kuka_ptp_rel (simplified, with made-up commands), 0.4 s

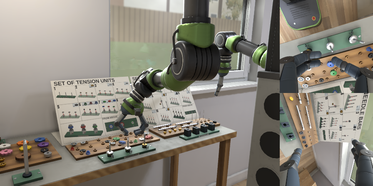R joints 5 -15 124 -5 -104 -5, 456 -266 256, 69 -8 -72, 72 4 69, 126, tips 0 -75 146, 12 74 147, -12 74 147. L joints -15 -11 92 -43 -80 -87, 393 221 76, 1 4 -100, 33 94 4, 23, tips 0 20 130, 12 -20 131, -12 -20 131. Torso joints 814. Base. Camera -420 669 423, 84 -50 -19, -51 -86 2

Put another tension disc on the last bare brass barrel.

L: PTP_REL {A1 -4.45, A2 3.17, A3 -4.95, A4 3.60, A5 18.50, A6 -19.83}
L: GRIP(23.3)
